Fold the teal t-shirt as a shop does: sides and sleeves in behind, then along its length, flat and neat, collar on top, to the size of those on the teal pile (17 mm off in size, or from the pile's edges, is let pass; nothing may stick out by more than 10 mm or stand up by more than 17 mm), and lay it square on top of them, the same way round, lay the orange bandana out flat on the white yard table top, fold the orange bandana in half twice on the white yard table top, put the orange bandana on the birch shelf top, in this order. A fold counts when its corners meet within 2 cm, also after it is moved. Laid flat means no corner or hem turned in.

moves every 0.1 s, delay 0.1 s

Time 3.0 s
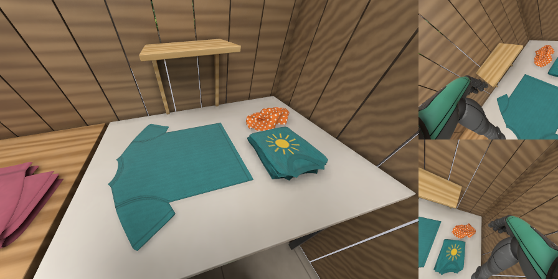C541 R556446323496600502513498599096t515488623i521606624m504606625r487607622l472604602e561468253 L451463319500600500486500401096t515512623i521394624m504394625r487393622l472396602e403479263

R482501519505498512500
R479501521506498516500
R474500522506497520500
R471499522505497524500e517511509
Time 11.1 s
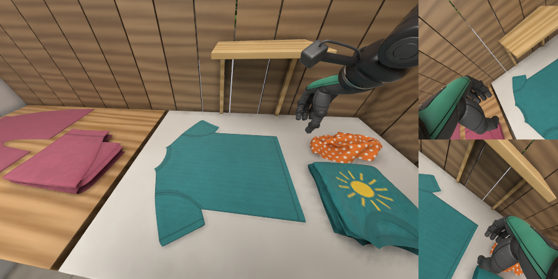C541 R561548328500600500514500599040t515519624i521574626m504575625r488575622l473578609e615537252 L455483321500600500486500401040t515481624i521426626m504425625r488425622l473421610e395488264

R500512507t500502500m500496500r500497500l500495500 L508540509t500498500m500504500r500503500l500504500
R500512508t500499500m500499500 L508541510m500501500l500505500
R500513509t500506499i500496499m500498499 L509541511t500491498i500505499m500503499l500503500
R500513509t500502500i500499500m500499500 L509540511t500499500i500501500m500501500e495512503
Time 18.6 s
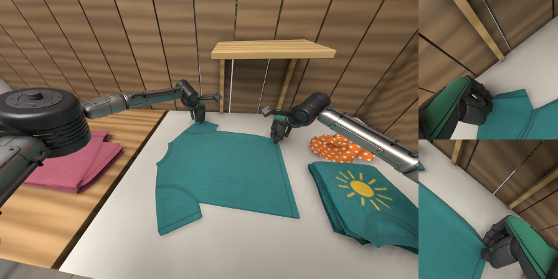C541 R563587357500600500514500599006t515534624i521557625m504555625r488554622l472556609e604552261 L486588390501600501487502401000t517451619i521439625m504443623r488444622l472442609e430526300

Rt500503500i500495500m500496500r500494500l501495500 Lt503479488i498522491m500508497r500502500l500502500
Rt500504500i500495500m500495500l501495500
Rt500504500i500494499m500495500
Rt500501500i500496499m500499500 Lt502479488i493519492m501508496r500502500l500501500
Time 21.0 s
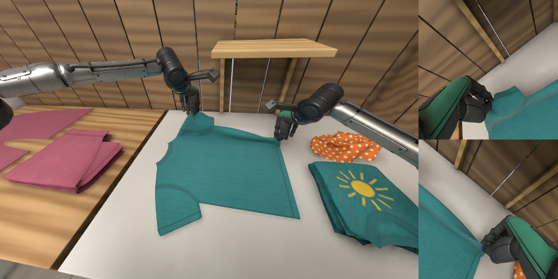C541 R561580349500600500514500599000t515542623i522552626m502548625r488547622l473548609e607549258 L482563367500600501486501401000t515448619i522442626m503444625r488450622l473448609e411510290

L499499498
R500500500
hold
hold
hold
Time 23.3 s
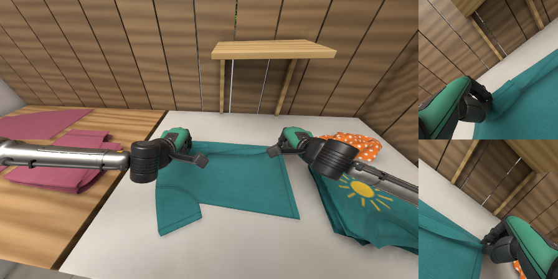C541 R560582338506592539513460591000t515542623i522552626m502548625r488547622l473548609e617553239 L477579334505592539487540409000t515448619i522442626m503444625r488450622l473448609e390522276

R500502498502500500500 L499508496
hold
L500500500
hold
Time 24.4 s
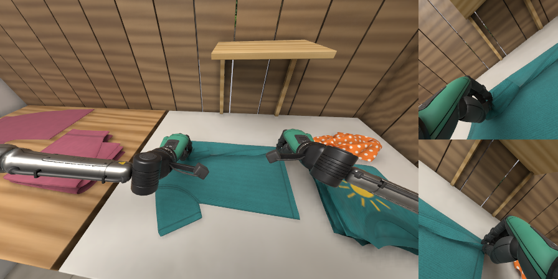C541 R560583337506591541512458590000t515543623i522554627m504551626r487550622l472552609e618554237 L477582332505591542487542410000t515448619i522442626m503443625r488447622l472445610e390523277

R499501497496500500500t500476502i499519499m500517499l501510499 L499501496496500500500t501532505i499487499m500486500r500491500l501487499
R499501496495500501500t500488501i500510499m500507499r501507499l501507499 L500502494495500501500t500515501i500493500m500494500r500494500
R499500496495500501500t500497500i500503500 L500502494495500501500t500504500
R500499495495500501500i500499500 L499501493494500501500t500498500m500501500
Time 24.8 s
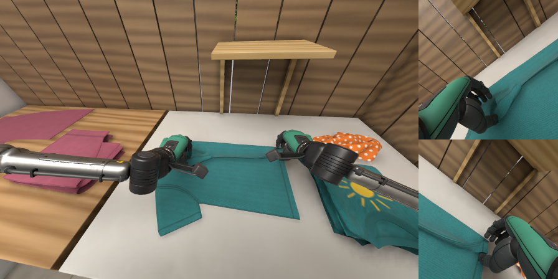C541 R560584336505593537513463592036t515521624i521573625m504572625r487571622l472570609e618553238 L477583330505593537487537408037t515480624i521428625m504428625r488431622l472428609e389523276

R499499495494500501500 L499500493494500501500i500501500l501499500
R499499495494500501500i500499500 L499500493494500501500
R499500495494500501500 L499501493495500501500
R500500495494500500500 L499500494495500500500
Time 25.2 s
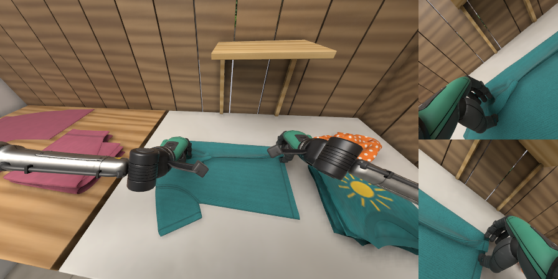C541 R559584334504596529513471595034t515522624i521572625m504572625r488572622l472574609e618552239 L476583327504596529487529405034t515478624i521429625m504428625r488428622l473426609e389522276

R499499495494500501500 L499500494494500500500
R499499495495500501500e501495503 L499499493494500501500
R499499495495500501500 L499500493495500501500e499496499
R500499496496500500500 L499500494496500501500e501495500
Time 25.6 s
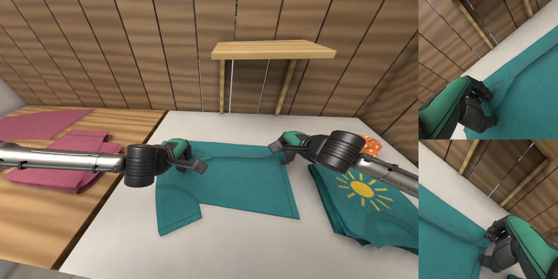C541 R559584331503598522514478597034t515522624i521571625m504572625r488572622l472574609e618551240 L476584325503598521487522403034t515478624i521429625m504428625r488428622l473426609e389522275

R500499497497500500500 L499499497497500501500
hold
L500499500
R500500500
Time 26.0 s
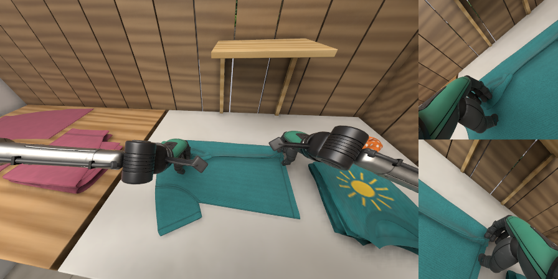C541 R559584330502598517514482597034t515522624i521571625m504572625r488572622l472574609e618550240 L475583323502598517486517402034t515478624i521429625m504428625r488428622l473426609e389520275

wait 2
R500499501498500500500 L501498503499500500500
R499499502497500501500 L503497507497500500500
R499498503495500501500 L505495512495500500500
R499498504493500501500 L507495515493500501500
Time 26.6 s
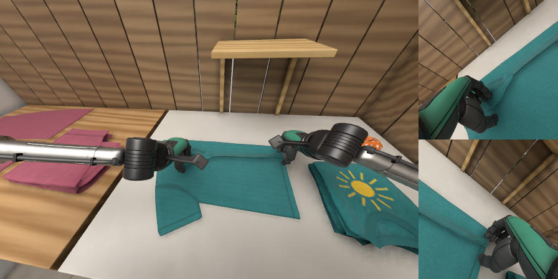C541 R559584330502599515514485598034t515522624i521571625m504572625r488572622l472574609e617550241 L476583324502599516487516402034t515478624i521429625m504428625r488428622l473426609e389519275

R500497505492500501500 L508494517492500501500
R499498506491500501500 L508495518491500501500
R499499506491500501500 L508497520491500501500
R499499506491500501500 L509499521491500501500e519491514
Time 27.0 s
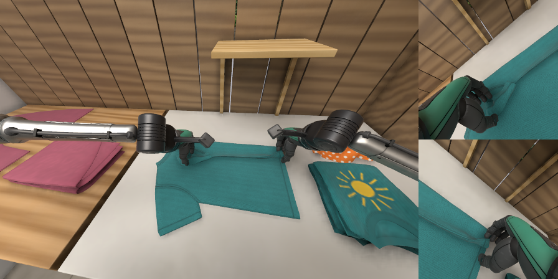C541 R558583332501600504514495599034t515522624i521571625m504572625r488572622l472574609e615550246 L479581330501600505486505401034t515478624i521429625m504428625r488428622l473426609e394517280

R499500506491500501500 L509501523491500502500e520494515
R499501506491500501500 L509501523491500502500e519496514
R499502505491500501500 L508503520491500501500e518500513
R499502504492500501500 L507504516492500501500e516501511
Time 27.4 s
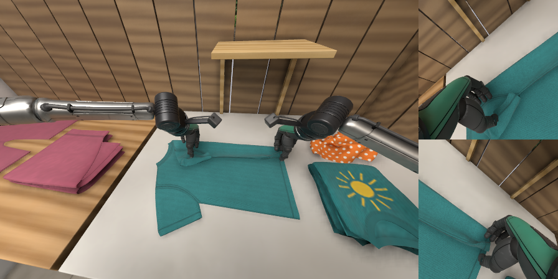C541 R558584334499600492514508599034t515522624i521571625m504572625r488572622l472574609e612550252 L482581339498600491486491401034t515478624i521429625m504428625r488428622l473426609e401515286

R499502502495500501500 L504506508495500501500e510502507
R499503500497500501500 L502506502498500500500e505500503
R499504498 L500508496e501502501
R499503497 L500506495
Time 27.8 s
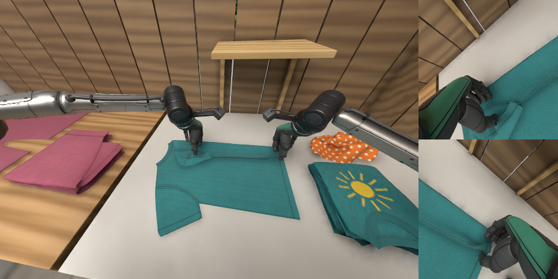C541 R557585335497599483514517598034t515522624i521571625m504572625r488572622l472574609e609550254 L484584342497598483486483402034t515478624i521429625m504428625r488428622l473426609e406515289

R499502496 L500505493
R499500496 L501501493
R499500495 L501500491
R499500494 L500499490
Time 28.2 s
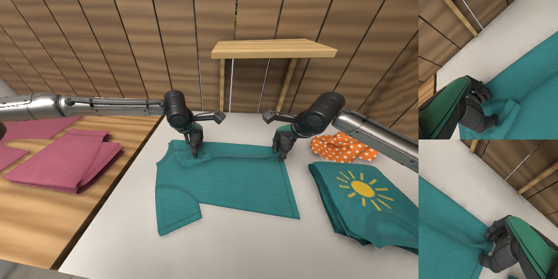C541 R557585333497598483513517598034t515522624i521571625m504572625r488572622l472574609e610550254 L485585340498599483486483402034t515478624i521429625m504428625r488428622l473426609e406515288

R499500494 L500500489
R498499493 L501500489
R498499492 L501500487
R498500492 L501499486
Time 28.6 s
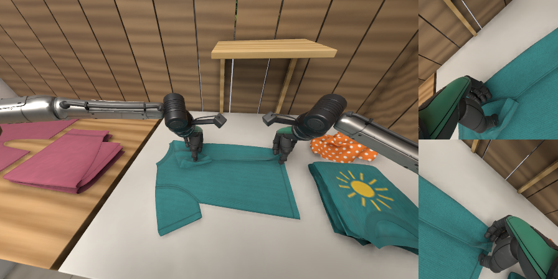C541 R557585331497599483514517598034t515522624i521571625m504572625r488572622l472574609e611550253 L485586336498599483486483402034t515478624i521429625m504428625r488428622l473426609e404515288

R498500491 L500499484
R498500490 L500499484
R498500489 L501500483
R498500489 L501500481e497496497
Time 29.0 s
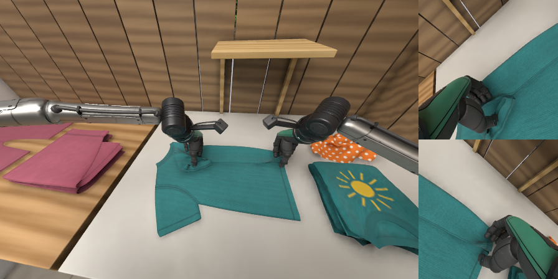C541 R556585327497599483514517598034t515522624i521571625m504572625r488572622l472574609e612550251 L485585330498599483486483402034t515478624i521429625m504428625r488428622l473426609e403515287

R498499488 L501500480
R498499488 L500499479
R498500487 L500500478
R498500486 L500499477
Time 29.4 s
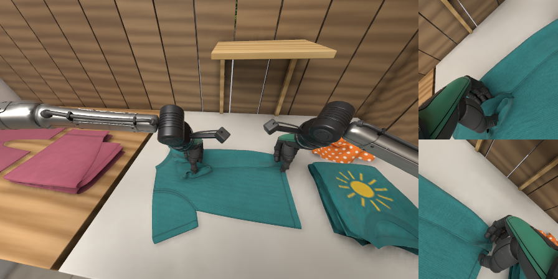C541 R555586323497599483514517598034t515522624i521571625m504572625r488572622l472574609e613550249 L485586322498599483486483402034t515478624i521429625m504428625r488428622l473426609e401515286

R498500486 L501499477
R498499488 L501500479
R498499490 L500500484
R499500493 L500500489
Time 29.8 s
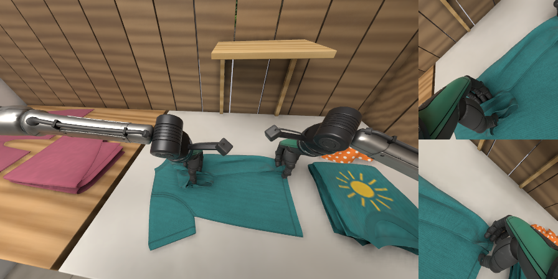C541 R554586318497599483514517598034t515522624i521571625m504572625r488572622l472574609e615550246 L486586313498599484486483402034t515478624i521429625m504428625r488428622l473426609e400515285

L500500494
hold
L500500499
hold
hold
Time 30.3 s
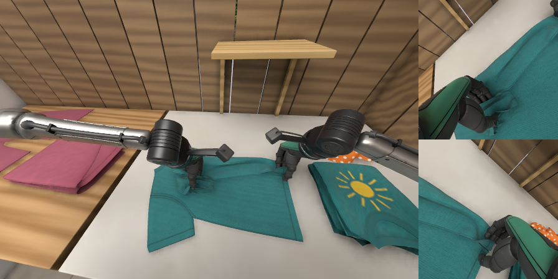C541 R554586316497598483514517598034t515522624i521571625m504572625r488572622l472574609e615550245 L486586310498599483486483402034t515478624i521429625m504428625r488428622l473426609e400515284

hold
R500496500 L500494500500502500500
R500492500501500500500 L500489500500504500500e497492496
R500487500503500499500 L500482501500506500500
R500484500503500499500 L499477501500508500500
R500482500503500499500e502491502 L497475503500509500500
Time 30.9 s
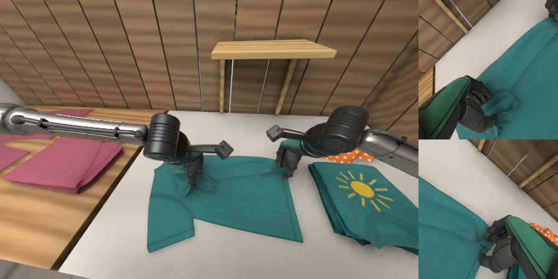C541 R554583316498599485514516598034t515522624i521571625m504572625r488572622l472574609e616549245 L486582310497599483482483403034t515478624i521429625m504428625r488428622l473426609e399513283

R500482501503500500500 L494476505500509500500
R502482501503500500500 L491477507500509500500
R502483501503500500500 L490478508500509500500
R502486501 L490482508499508500500
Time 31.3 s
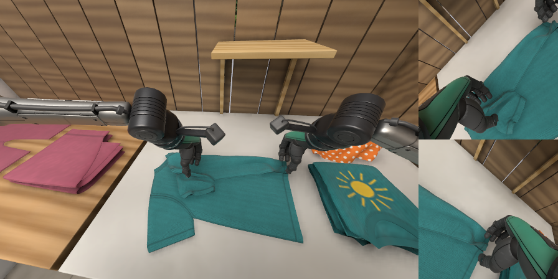C541 R554576317498599489514511598034t515522624i521571625m504572625r488572622l472574609e616546246 L483572312495599484470483406034t515478624i521429625m504428625r488428622l473426609e394511279

R501490501502500499500 L492487507499506500500
R501495500 L495493504500503500500
R500498500
hold
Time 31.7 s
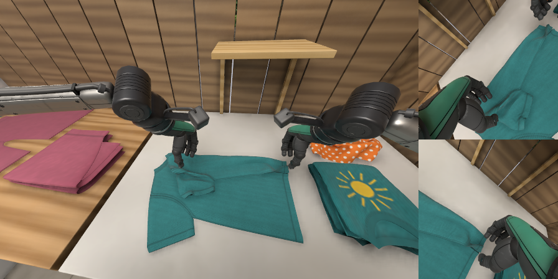C541 R555572317499600492514508599034t515522624i521571625m504572625r488572622l472574609e617545246 L480567315493598484462483409034t515478624i521429625m504428625r488428622l473426609e391511275

hold
R500497500 L500498499
R500490499e497499498 L500491499e499504501
R500482499501500500500e494495496 L500482499e499504500
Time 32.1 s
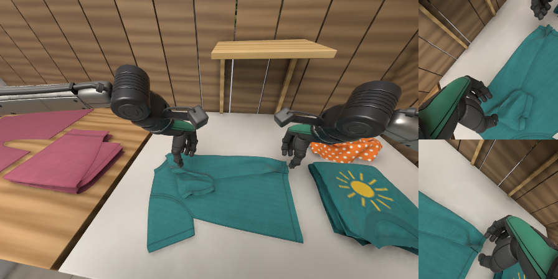C541 R555571317499600492514509599034t515522624i521571625m504572625r488572622l472574609e616545246 L480566315493599484462483409034t515478624i521429625m504428625r488428622l473426609e391512275

R500474499e492489495 L500474499501500500500e500499499
R499471498e491486496 L499472498e501495498
R500470499e492483497 L500471499e502492497
R500475500e493483496 L500476500e502489497
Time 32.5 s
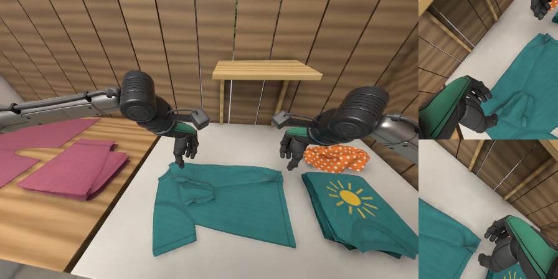C538 R555571322499600493514507599034t515522624i521571625m504572625r488572622l472574609e614553250 L481567320493599485462484409034t515478624i521429625m504428625r488428622l473426609e392523280

R500480501e494483495 L500480500e502489497
R500479500e494483495 L500479501e502488496
R500479500e494483495 L500479500e503488496
R500479500e493484496 L500478500e503489497
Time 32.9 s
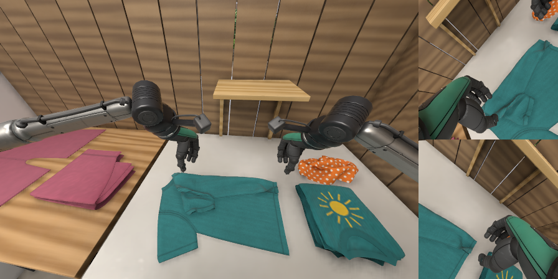C535 R556574326499600492514508599034t515522624i521571625m504572625r488572622l472574609e612557253 L482569324493599485461484409034t515478624i521429625m504428625r488428622l473426609e394530284

R500481500e493485496 L500481500e503491497
R500482500e493486496 L500481500e504493497
R500485501e492488495 L500485500499500500500e504495497
R500490500499500500500e492492495 L500490500e505500497
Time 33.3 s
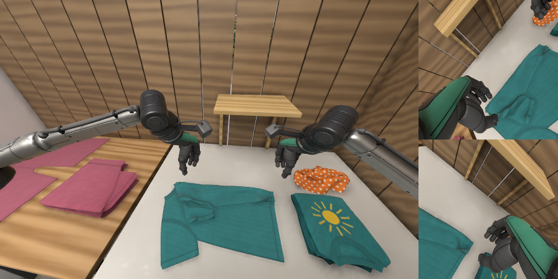C533 R557576331499600492514508599034t515522624i521571625m504572625r488572622l472574609e610561255 L482571329493599485461483409034t515478624i521429625m504428625r488428622l473426609e396536287

R500497500e494499497 L500497501e504506499
R500501500 L500501500
hold
hold
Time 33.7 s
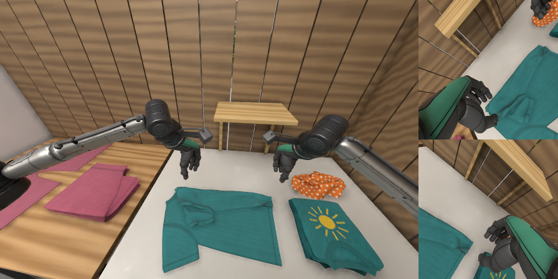C532 R557580332499600491514509599034t515522624i521571625m504572625r488572622l472574609e608564256 L482575330493598484461482409034t515478624i521429625m504428625r488428622l473426609e397542288

L500498500
hold
R500502499 L501503498
R501508500501500500500 L502508495501499500500
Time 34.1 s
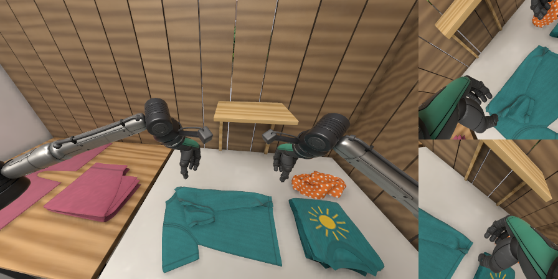C532 R557580332499600491514509599034t515522624i521571625m504572625r488572622l472574609e608564256 L482574330493599484461483409034t515478624i521429625m504428625r488428622l473426609e397542288

R501515501 L502516492503499499500
R501520501502500500500 L503522489504498499500
R502526501503500500500 L503529487504498498500
R502530501503500500500 L504534486504498498500
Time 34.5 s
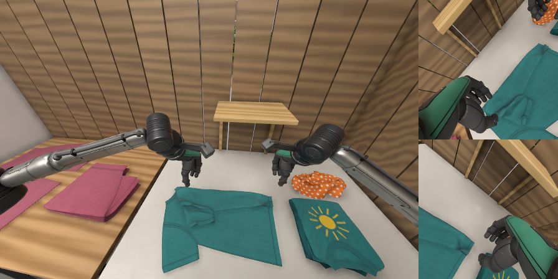C532 R558586333499600493514507599034t515522624i521571625m504572625r488572622l472574609e608566253 L484582327495599488463487408034t515478624i521429625m504428625r488428622l473426609e396544286

R502533502503500500500 L504537486505497498500
R502534501503500500500 L504538487505497498500
R502534501503500500500 L503538489505497498500
R501534500503500500500 L502538491505498498500
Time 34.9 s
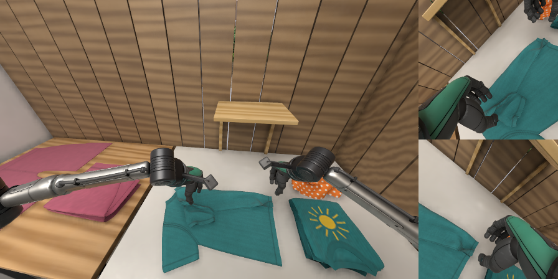C532 R559600334499600497514503599034t515522624i521571625m504572625r488572622l472574609e609570248 L485597322498600494466494406034t515478624i521429625m504428625r488428622l473426609e394550283

R501533500503500500500 L501537493505498499500e499513494
R501531499 L501535495504498499500
R501528500 L501532496
R500525500 L501529497
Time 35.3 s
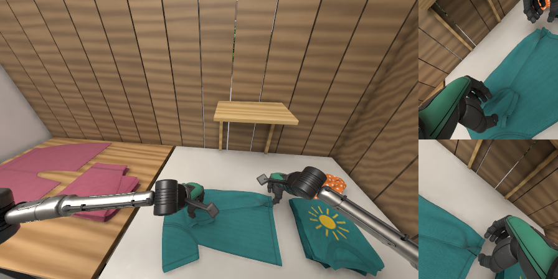C532 R559613334499600500514500599034t515522624i521571625m504572625r488572622l472574609e609574243 L486612320500600500469500405034t515478624i521429625m504428625r488428622l473426609e394556280

R500521500 L501524498
R500517499 L500520499
R500513499 L500516499
R500510500 L500512499
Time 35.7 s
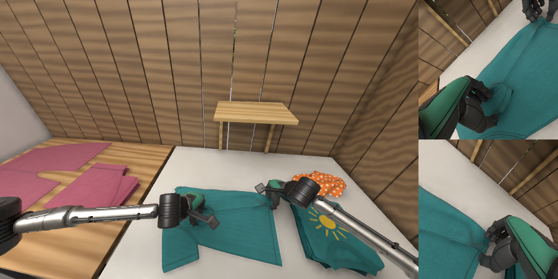C532 R559621334499600500514500599034t515522624i521571625m504572625r488572622l472574609e608576241 L486621319500600500469500405034t515478624i521429625m504428625r488428622l473426609e395560279

R500505500 L500507500
R500502500
hold
hold
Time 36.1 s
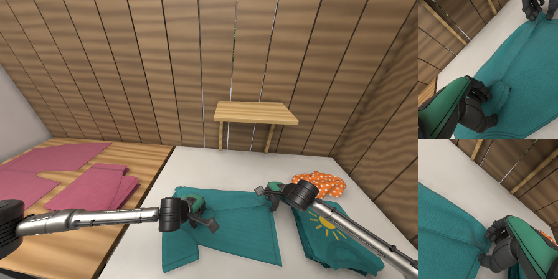C532 R559623334499600500514500599034t515522624i521571625m504572625r488572622l472574609e607577241 L486624319500600500469500405034t515478624i521429625m504428625r488428622l473426609e395562278

hold
R500499500t500504500i500496500m500497500r500496500l500496500 Lt500496500i500503500m500504500r500504500l500503500
R500498501t500505500i500495500m500496500r500495500l500495500 Lt500495500i500504500m500505500r500505500l500504500
Rt500505500i500495500m500496500r500495500l500495500 Li500504500m500505500r500505500l500504500
R500498501t500504500i500495500m500496500r500495500l500495500 Lt500495500i500504500m500505500r500506500l500505500
Rt500504500i500495500m500496500r500495500l500495500 Li500504500m500505500r500505500l500505500
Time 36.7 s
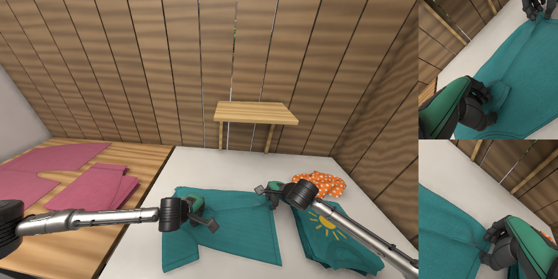C532 R559623334499600500514500599025t515527624i521566625m504568625r488566622l472569609e607577241 L486624319500600500469500405025t515473624i521433625m504434625r488433622l473430609e395562278

Rt500504500i500495500m500496500r500495500l500495500 Lt499496500i500504500m500505500r500506500l500505500
R500499500t500504500i500494500m500496500r500495500l501494500 Lt499496500i500505500m500505500r500506500l500505500
Rt500504500i500494500m500496500r500495500l501494500 Lt500496500i500505500m500505500r500506500l500505500
Rt500504500i500494500m500496500r500495500l500494500 Lt500495500i500505500m500505500r500506500l500505500
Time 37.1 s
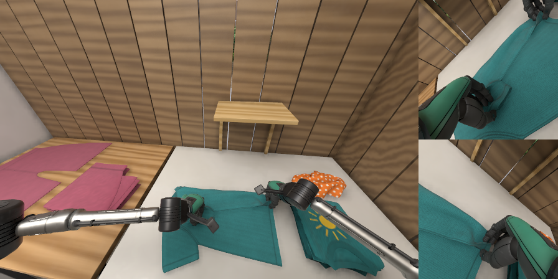C532 R559623334499600500514500599014t515532624i521560626m504563625r488560622l472562609e607577241 L486624319500600500469500405014t515468624i521438625m504440625r488441622l472437609e395562278

Rt500504500i500494500m500496500r500494500l500495500 Lt500495500i500505500m500505500r500506500l500506500
Rt500505500i500494500m500496500r500494500l500495500 Lt500495500i500505500m500505500r500506500l500506500
Rt500505500i500494499m500496500r500494500l500494500 Lt500495500i500505500m500505500r500506500l500506500
Rt500505500i500493498m500495500r500494500l500494500 Lt500495500i500505500m500505500r500506500l500506500
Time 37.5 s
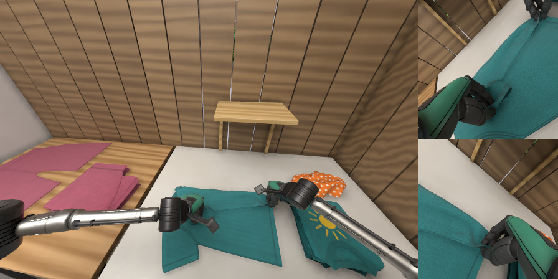C532 R559623334499600500514500599004t515537625i521553626m504558625r488553622l472555609e607577241 L486624319500600500469500405003t515463625i521444626m504446626r487448622l472444609e395562278

Rt500506499m500495500r500495500l500495500 Lt500495500i500506500m500506500l500506500
Rt500507500m500495500 Lt500493499i500506499m500506499
Rt500504499i500497499m500495500 Lt500492499i500507498m500505499
Rt500503499i499499500m500494500 Lt501489497i499507498m500504498
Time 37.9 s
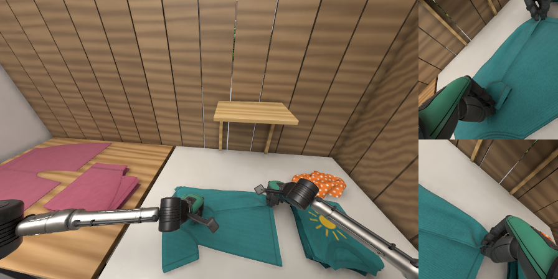C532 R559623334499600500514500599000t515538626i522551626m504553626r488548622l472549610e607577241 L486624319500600500469500405000t515462626i522447626m504450626r487453622l472450610e395562278

Rt500506498i499498499m501498499 Lt502474489i498514494m501508495
Rt502520493i498491496m501496497 Lt505461480i497522490m502512493
Rt504534485i498483492m501493495 Lt506458476i497524488m502513493
Rt506542477i498477489m501489494
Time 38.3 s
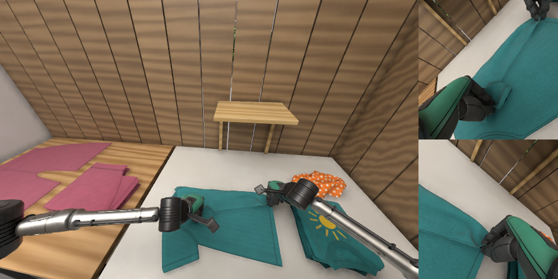C532 R559623334499600500514500599000t515539625i521553626m504551625r488547622l472549609e607577241 L486624319500600500469500405000t515458625i522447626m502452625r487453622l472451610e395562278

Li497525488
hold
R500499500 L500498500
R500498500 L500494501
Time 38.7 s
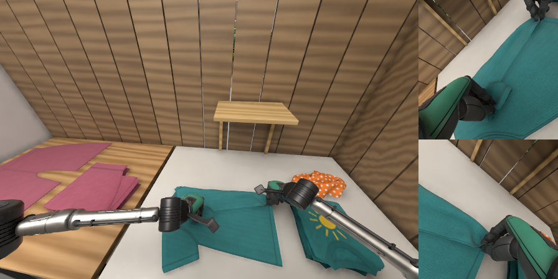C532 R559623334499600500514500599000t515542624i522553626m505551625r488547622l472549609e607577241 L486624319500600500469500405000t515458625i522447626m502453625r487453622l472451610e395562278

R500495501 L500489502
R500493501e502495503 L499484504500499500500
R500492502 L499480506
R501492503 L500479508500498500500
